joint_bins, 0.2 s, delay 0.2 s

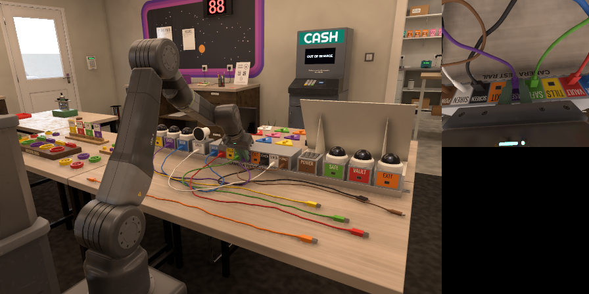R joints -7 37 80 -7 33 12, 699 -4 57, 51 -1 -86, 1 100 -1, 14. Torso joints 299. Base. Camera -304 -561 453, 80 53 -29, 55 -84 -3

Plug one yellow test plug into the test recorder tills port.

128 128 128 128 128 128 67 128 128 128 128
